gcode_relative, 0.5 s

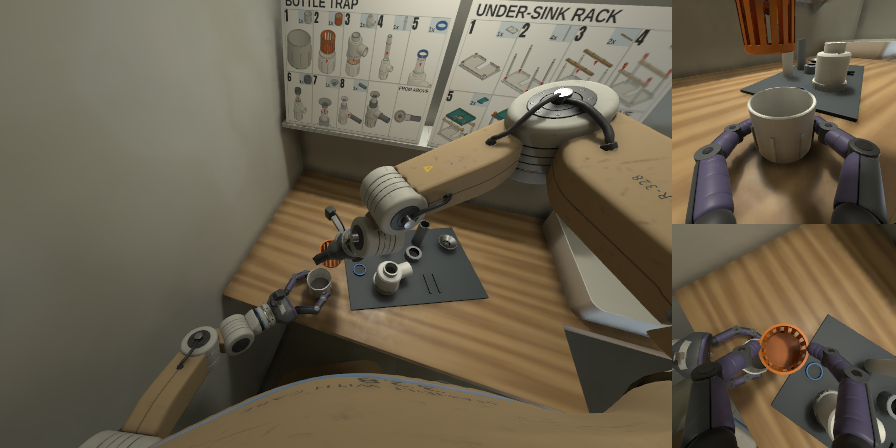R 407 -36 152, 47 27 -84, 50 -87 1, 53, tips 0 -35 146, 0 34 146. L 370 8 27, 50 -85 -17, -86 -51 0, 61, tips 0 38 146, 0 -39 146. Base. Camera 93 -9 639, 63 -8 -77, -12 -99 0

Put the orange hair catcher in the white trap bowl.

T1 G91 G1 X-31.2 Y29.4 Z-29.7 A-0.2 B-0.4 C7.3 S38.1
T1 M100 (index) 0.0 1.0 1.0
T2 G91 G1 X-0.1 Y0.7 Z0.1 A0.0 B0.0 C0.0 S45.8
